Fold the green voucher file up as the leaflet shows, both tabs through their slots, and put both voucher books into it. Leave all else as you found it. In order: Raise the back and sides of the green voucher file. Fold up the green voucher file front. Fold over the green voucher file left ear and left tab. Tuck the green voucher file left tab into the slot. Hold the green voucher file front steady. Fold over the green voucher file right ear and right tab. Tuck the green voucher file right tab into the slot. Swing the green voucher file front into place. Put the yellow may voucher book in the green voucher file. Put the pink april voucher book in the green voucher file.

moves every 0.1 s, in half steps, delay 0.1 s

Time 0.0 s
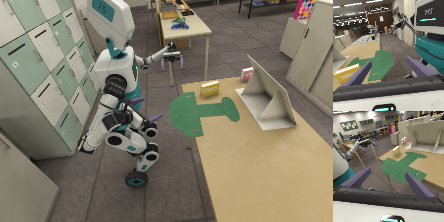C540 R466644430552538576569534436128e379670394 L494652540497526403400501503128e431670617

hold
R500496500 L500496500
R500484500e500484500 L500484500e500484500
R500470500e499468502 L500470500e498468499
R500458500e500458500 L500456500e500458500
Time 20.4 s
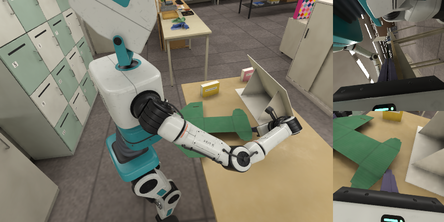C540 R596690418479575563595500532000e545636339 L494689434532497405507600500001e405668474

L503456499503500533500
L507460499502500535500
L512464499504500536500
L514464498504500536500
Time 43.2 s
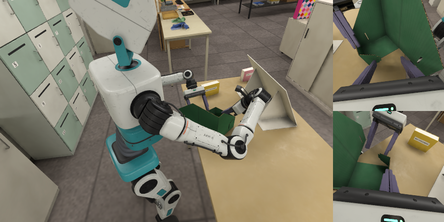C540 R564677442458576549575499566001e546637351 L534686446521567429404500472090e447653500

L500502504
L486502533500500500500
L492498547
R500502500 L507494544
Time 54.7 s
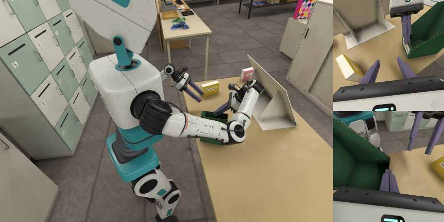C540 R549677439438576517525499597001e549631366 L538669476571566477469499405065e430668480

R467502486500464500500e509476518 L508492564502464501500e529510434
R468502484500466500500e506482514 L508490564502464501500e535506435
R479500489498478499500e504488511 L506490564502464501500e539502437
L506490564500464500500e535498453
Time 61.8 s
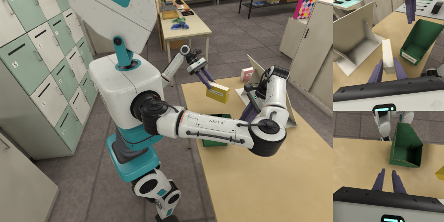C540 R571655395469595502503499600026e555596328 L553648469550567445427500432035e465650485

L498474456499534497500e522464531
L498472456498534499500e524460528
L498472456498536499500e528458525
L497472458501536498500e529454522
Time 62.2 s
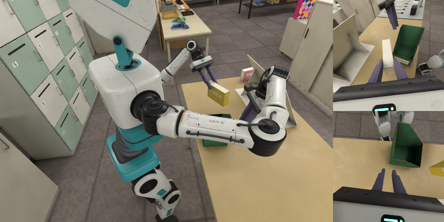C540 R571655395469595502503499600026e555596328 L553643459533567434411500455035e471642491

L497472458501534498500e530452515
L497472458498534499500e531450509
L497474458498534499500e533448506
L497472458498534499500e537444498
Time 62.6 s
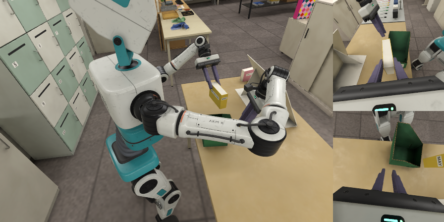C540 R571655395469595502503499600026e555596328 L552637450515567427402500480035e478630493

L498472461498534499500e534440495
L498476465499532497500e533442492
L499484479501520498500e517460497
L500492491e505482503
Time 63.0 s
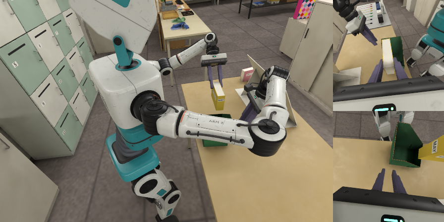C540 R571655395469595502503499600026e555596328 L552633443498567426400500503035e484619492

Le498494508
hold
L500498500497500501500
hold
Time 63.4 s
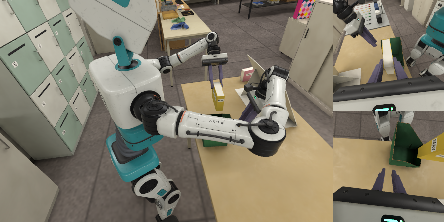C540 R571655395469595502503499600026e555596328 L552632443498567426400500502035e484618493

hold
L499524470e496508504
L499550441e493524496
L499560432
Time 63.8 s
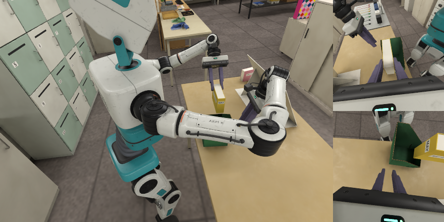C540 R571655395469595502503499600026e555595328 L552638437498567426400500503035e483620493

L499560435
L500568451
L500578469
L501582489
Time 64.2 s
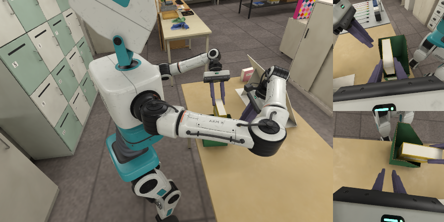C540 R571655395469595502503499600026e555595328 L552653426498567426400500503035e482629488

L500580500
L499566502
L499554502
L500540500
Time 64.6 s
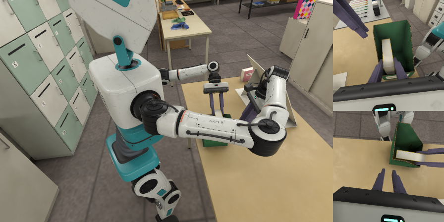C540 R571655395469595502503499600026e555595328 L552668426498567426400500503035e479634485

L500534500
L499528502
L499526502500500500510
L500514500500500500507
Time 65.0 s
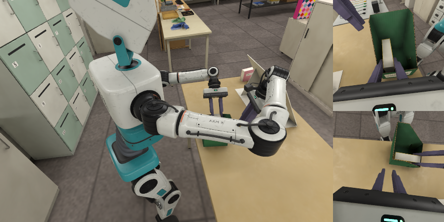C540 R571655395469595502503499600026e555595328 L552675426498567426400500503035e479636484

hold
hold
hold
L499502502
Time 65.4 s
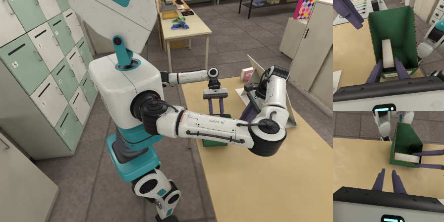C540 R571655395469595502503499600026e555595328 L552676425498567426400500503042e479636484

hold
hold
hold
L502460519
L501420534
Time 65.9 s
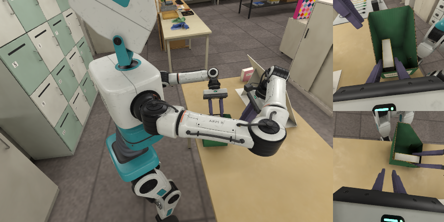C540 R571655395469595502503499600026e555595328 L552675426498567426400500503042e479635485

L501406525e510464530
L499412506
L500414500
L500412500
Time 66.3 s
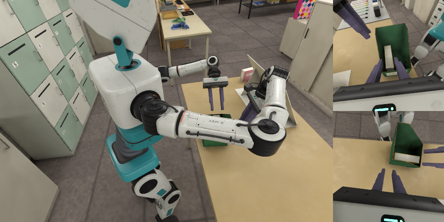C540 R571655395469595502503499600026e555596328 L552655430498567426400500502042e481628490

L500414500
L501414498
L499418497
L498426499
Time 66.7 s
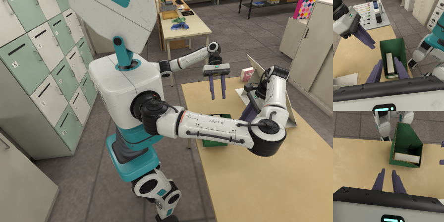C540 R571655395469595502503499600026e555596328 L552637430498567426400500502042e485619490

L500452500
L500480500
L500494500
hold
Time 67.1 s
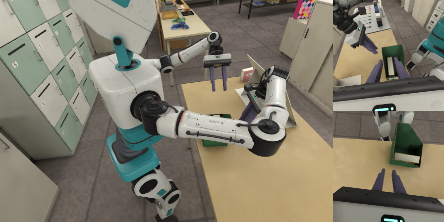C540 R571655395469595502503499600026e555596328 L552628430498567426400500503042e486616490

hold
hold
B501500497
B503500488
B505500475
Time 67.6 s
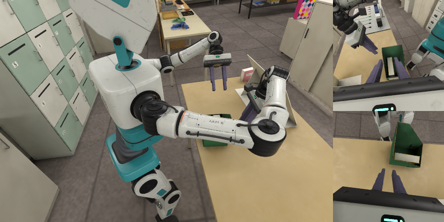C540 R571655394469595502503499600026e555596327 L552628430497567426400500503042e488616490

L501502498 B508500462
R502500496 L502502496 B511499450
B514499440
B515499433
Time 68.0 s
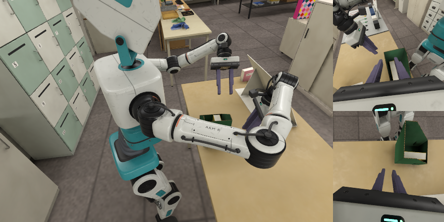C540 R573655379469595506516499599026e547596313 L559628417488567426401500516042e505616484

R498500499 B516499428
R498500499 B517499425
B517499425
L501500498 B516499427
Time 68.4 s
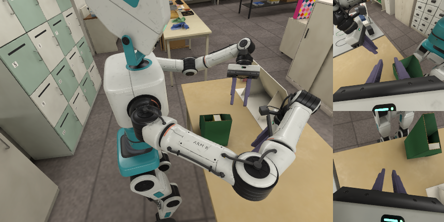C540 R572655353472595513537499593026e532596294 L567628393472567431407500537042e529615470

B515499432
B513499438
B511499447
L501500503 B509500458
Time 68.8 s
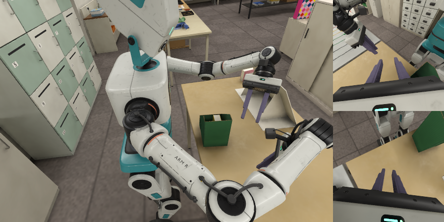C540 R566655330475595518555499583026e515596281 L569628370459567438417500555042e546615454

B507500471
R501500503 L500498504 B504500484
R503500504
L499500502
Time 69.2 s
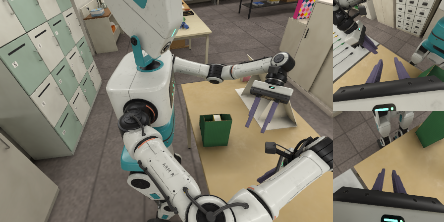C540 R563655322476595520561499579026e510596278 L568628362454567441421500561042e551615449

hold
hold
hold
L515498537500484500500
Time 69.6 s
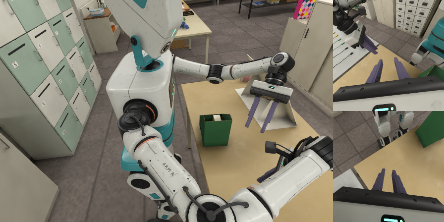C540 R563655322476595520561499579026e511596278 L568628363455567441421500561042e551616450

L529496575500468500500
L537494595500462500500
L536494592500464500500
L535494590499464502500
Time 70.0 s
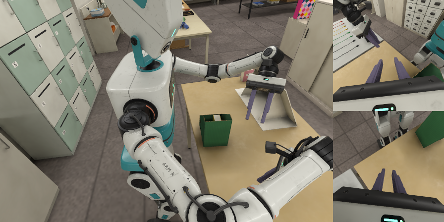C540 R563655323476595520561499579026e511596278 L574627378469567432409501542042e549624469

L534496591499464502500
L536496592500464500500
L536496592502464501500
L534494591502464501500
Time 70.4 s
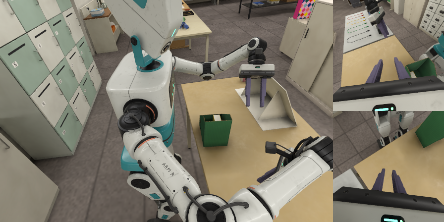C540 R563655322476595520561499579026e511596278 L582626398489567426401501515042e543628486

L534494591500464500523
L536496592500464500500
L538496593499464502500
L535494594500464500500
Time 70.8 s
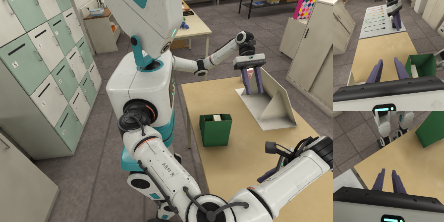C540 R563655322476595520561499579026e511596278 L589625419510567426401500487046e535629501

L534494596502464501500
L537494595502464501500
L537496595500464500500
L534496596500464500500
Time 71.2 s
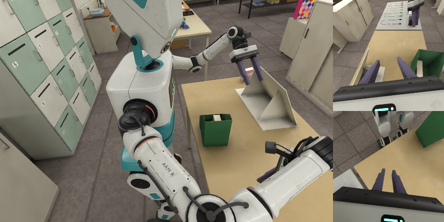C540 R563655322476595520561499579026e511596278 L597623440529567432408500460065e526628512

L533494598500462500500
L535494599500462500500
L535496599502464501500
L535496599502462501500
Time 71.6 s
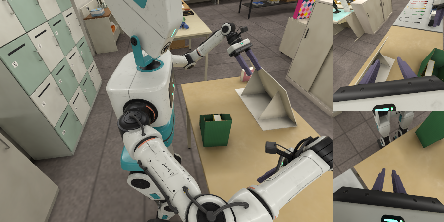C540 R563655322476595520561499579026e511596278 L604622461547567442423499436065e518626520

L533494598500462500500
L533494599501462498500
L534494600501462498500
L533496599502464501500
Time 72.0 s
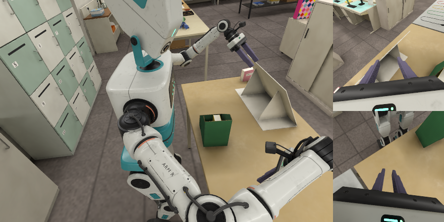C540 R563655322476595520561499579026e511596278 L611621483561567458444500417065e513623524

L533496602502464501500
L532496601500462500500e504502497
L532496601501462498500e521522477
L531498599501462498500e533526465
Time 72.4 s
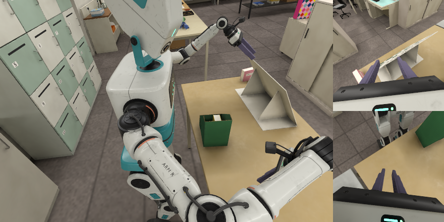C540 R563655322476595520561499579026e511596278 L618620505570567476468499405065e514624523

L530502600502462501500e535518466
L530506600502462501500e533512470
L529514598502462501500e530510472
L523542583500468500500e514520476
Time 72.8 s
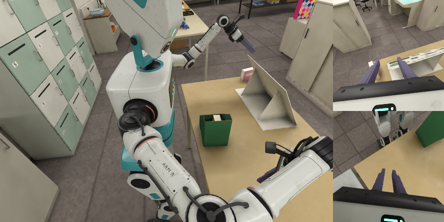C540 R563655322476595520561499579026e511596278 L624621527574567496496500400065e521627517

L518570565501474498500e499538475
L513590549503480499500e498552463
L511600537503486499500e507560447
L510602530502488501500e509558437
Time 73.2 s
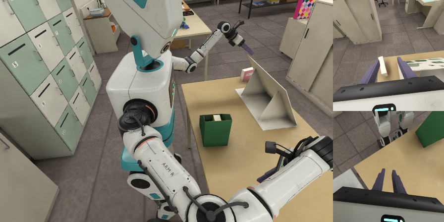C540 R563655322476595520561499579026e511596278 L628636541574567509513500401065e522636509

L509606527502488501500e513550435
L509602527500488500500e514540433
L508596524500490500500e515528440
L504560513502494501500e510516462
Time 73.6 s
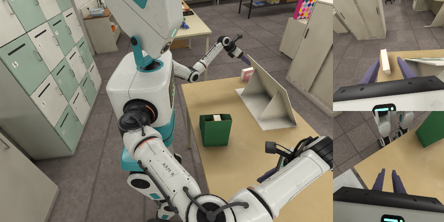C540 R563655322476595520561499579026e511596278 L630658547573567515521499402065e525645496

L500524504e504508484
L500504500
hold
hold
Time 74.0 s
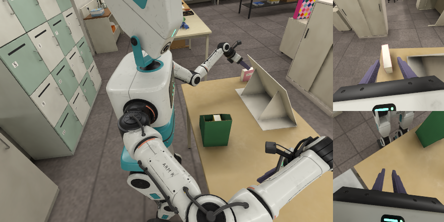C540 R563655322476595520561499579026e511596278 L630663549572567517523500403065e526645494

hold
L490516506500496500500
L486534511500494500500
L504544511500496500500
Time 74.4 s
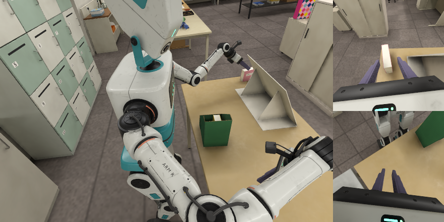C540 R563655322476595520561499579026e511596278 L628666549572567518525500403065e524647494

L524544510
L529540508
L524532505
L514518503
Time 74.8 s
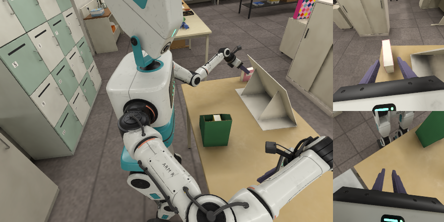C540 R563655322476595520561499579026e511596278 L633675551571567519526500403065e527645494

hold
hold
L500500500500500500460
L500502500500500500460
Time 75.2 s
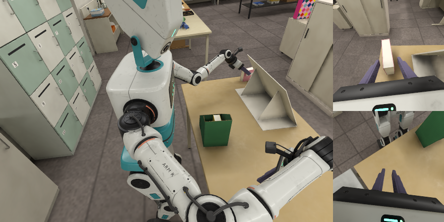C540 R563655322476595520561499579026e511596278 L634676552572567519526500403065e527644494

L500500500500500500460
hold
L500500500500500500460
L500500500500500500464
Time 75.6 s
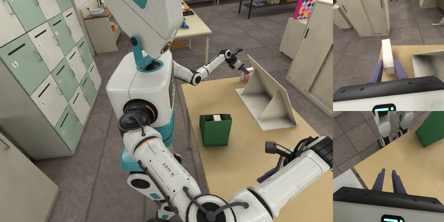C540 R563655322476595520561499579026e511596278 L634676552571567519526500403035e527644494

L500496500
L500480500
L494464499500502500500
L460460500501512498500
L419472497499526497500e441536524
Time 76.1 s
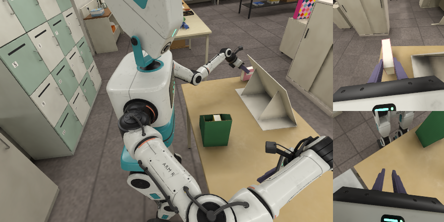C540 R563655322476595520561499579026e511596278 L633672551571568518524500403035e526645495

L398480493499532497500e426540530
L397480490501534498500
L398480484501536498500
L399480478501536498500
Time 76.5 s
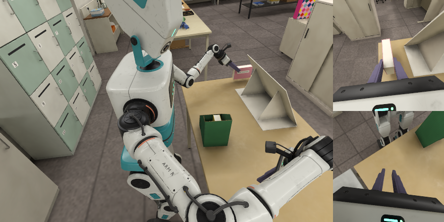C540 R563655322476595520561499579026e511596278 L611668549574567500500500400035e511652501

L401480474500536500500
L405480470500538500500
L411480464500538500500
L414480461500536500500e444502526
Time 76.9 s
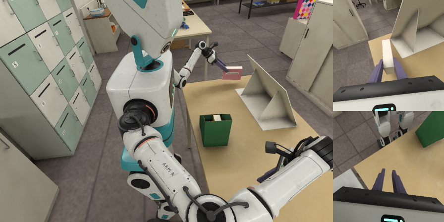C540 R563655322476595520561499579026e511596278 L590664543571567480473500404035e501655505

L417480456500536500500e427496537
L419480452498538499500e417488541
L424480446498538499500e420484538
L429480441499538497500e428482531
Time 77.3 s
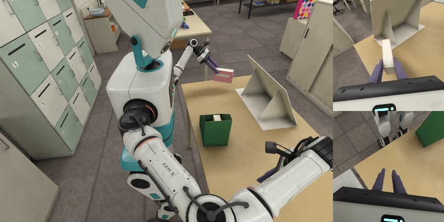C540 R563655322476595520561499579026e511596278 L573660533563567462448500414035e484653513

L431480436498538499500e435480526
L435478433498538499500e440476526
L441480430498538499500e441470528
L446480425498536499500e440462530
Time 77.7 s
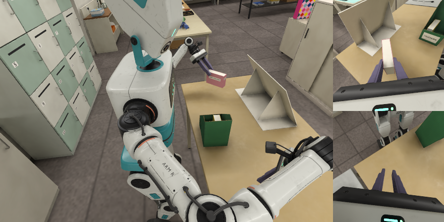C540 R563655322476595520561499579026e511596278 L559656519550567446426500432035e471648518

L449478420498536499500e444454530
L451478415498538499500e452448532
L458480411498538499500e470456528
L462480407498536499500e494474517
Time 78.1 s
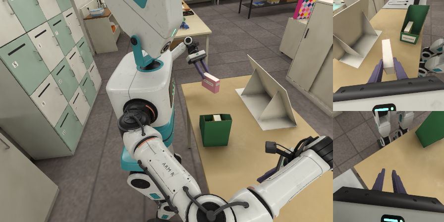C540 R563655322476595520561499579026e511596278 L548652501533568434411500455035e461638524

L466478404498536499500
L469480401497536501500
L476480398497536501500
L480480398498536499500
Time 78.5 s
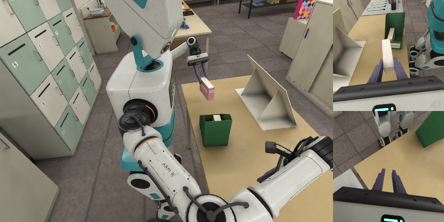C540 R563655322476595520561499579026e511596278 L542649480514568428402499481035e465634528

L484480398496534498500
L490482405496528498500
L494488441498516499500
L497492479497506501500
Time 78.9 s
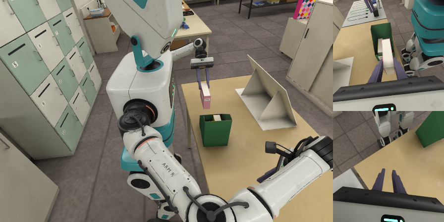C540 R563655322476595520561499579026e511596278 L539645459497568427400500504035e475627532

hold
hold
L501498498498500499500
hold
